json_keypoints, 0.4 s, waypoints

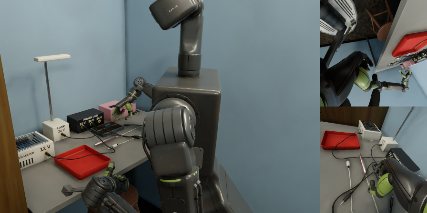R 385 -497 83, -11 31 -95, 93 37 2, 12, tips 18 28 107, 18 66 108, 6 44 75, -10 40 66, -22 39 59. L 260 -32 98, 11 -97 19, 12 21 97, 14, tips 17 -27 106, 17 -67 107, 7 -44 74, -10 -41 66, -22 -39 59. Base. Camera -28 733 624, 16 -93 -33, -98 -18 2
{"right": {"points": [397.7, -534.0, 196.8, 370.2, -503.2, 83.1, 399.7, -491.3, 83.6], "thumb": [17.5, 27.9, 106.5], "index": [17.7, 66.0, 108.1], "middle": [6.5, 43.6, 74.6], "ring": [-9.8, 40.2, 66.1], "little": [-21.7, 39.3, 59.4]}, "left": {"points": [246.4, 84.9, 75.2, 261.9, -28.6, 114.7, 257.9, -35.6, 81.6], "thumb": [17.0, -26.6, 106.2], "index": [17.4, -67.4, 107.5], "middle": [6.7, -44.0, 73.6], "ring": [-9.7, -40.6, 65.8], "little": [-21.7, -39.2, 59.0]}, "base": [0.0, 0.0, 0.000]}

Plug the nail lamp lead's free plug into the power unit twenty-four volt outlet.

{"right": {"points": [387.4, -521.0, 183.8, 349.4, -505.9, 69.9, 370.9, -482.2, 70.3], "thumb": [17.5, 27.8, 106.8], "index": [17.7, 66.1, 108.1], "middle": [6.5, 43.6, 74.8], "ring": [-9.9, 40.4, 66.6], "little": [-21.3, 39.1, 59.9]}, "left": {"points": [246.5, 84.9, 75.1, 262.0, -28.6, 114.9, 257.9, -35.7, 81.4], "thumb": [17.3, -26.0, 106.3], "index": [17.4, -67.5, 107.4], "middle": [6.7, -44.0, 73.3], "ring": [-9.8, -40.8, 65.3], "little": [-21.4, -39.3, 58.6]}}
